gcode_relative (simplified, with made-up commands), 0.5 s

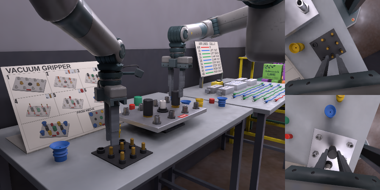R 468 -64 123, 0 0 -100, -99 -11 0, 37. L 394 371 64, 0 0 -100, -93 37 0, 30. Base. Camera -118 797 340, 66 -72 -21, -74 -68 0

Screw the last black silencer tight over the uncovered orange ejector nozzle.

T1 G91 G1 X0.7 Y-0.6 Z-0.3 A-0.1 B-0.7 C-57.2 S27.8
